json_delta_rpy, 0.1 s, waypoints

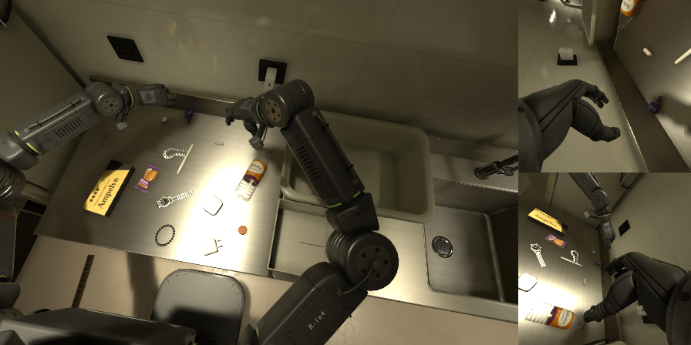R 570 -142 1137, 0 0 -100, 50 86 0, 77, tips 13 -6 104, 17 84 106, 4 84 105, -10 85 102, -23 84 88. L 730 154 990, 66 11 -75, -21 98 -4, 46, tips 13 -10 105, 20 -69 105, 5 -69 105, -8 -34 56, -18 -33 50. Base. Camera 249 -210 1666, 38 2 -92, 16 -99 5

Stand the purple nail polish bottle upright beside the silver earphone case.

{"right": {"position": {"x": 0.3, "y": -0.4, "z": 0.1}, "rotation": {"roll": 0.0, "pitch": -0.1, "yaw": -0.2}, "thumb": {"thumb_x": -0.1, "thumb_y": -0.1, "thumb_z": 0.0}, "index": {"index_x": 0.1, "index_y": -0.4, "index_z": 0.1}, "middle": {"middle_x": 0.0, "middle_y": 0.5, "middle_z": 0.1}, "ring": {"ring_x": 0.0, "ring_y": -0.2, "ring_z": 0.0}, "little": {"little_x": -0.3, "little_y": 0.0, "little_z": -0.2}}, "left": {"position": {"x": 32.6, "y": -17.5, "z": 6.2}, "rotation": {"roll": -0.2, "pitch": -5.7, "yaw": 2.5}, "thumb": {"thumb_x": 0.0, "thumb_y": -0.3, "thumb_z": 0.0}, "index": {"index_x": 0.0, "index_y": 0.5, "index_z": -0.1}, "middle": {"middle_x": 0.0, "middle_y": 0.2, "middle_z": 0.0}, "ring": {"ring_x": -0.1, "ring_y": -0.3, "ring_z": -0.3}, "little": {"little_x": -0.1, "little_y": 0.0, "little_z": -0.5}}, "base": {"forward": 0.0, "left": -0.3, "turn_left": 0.0}}
